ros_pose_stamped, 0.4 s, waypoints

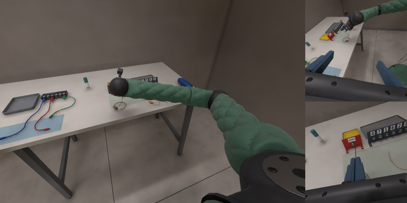R 822 -201 118, 83 -18 -53, -22 -98 0, 1. L 609 239 299, 16 -86 -49, -95 0 -31, 110. Camera 137 -42 526, 69 -40 -60, -49 -87 0
right_pose: {position: {x: 0.8224, y: -0.2012, z: 0.1180}, orientation: {x: 0.869, y: -0.097, z: 0.483, w: 0.052}}
right_gripper: {position: 0.0005}
left_pose: {position: {x: 0.6088, y: 0.2394, z: 0.2989}, orientation: {x: 0.554, y: -0.662, z: 0.440, w: 0.248}}
left_gripper: {position: 0.1100}

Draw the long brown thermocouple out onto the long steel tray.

right_pose: {position: {x: 0.8284, y: -0.2085, z: 0.2026}, orientation: {x: 0.858, y: -0.188, z: 0.467, w: 0.104}}
right_gripper: {position: 0.0000}
left_pose: {position: {x: 0.6089, y: 0.2395, z: 0.2988}, orientation: {x: 0.554, y: -0.662, z: 0.440, w: 0.247}}
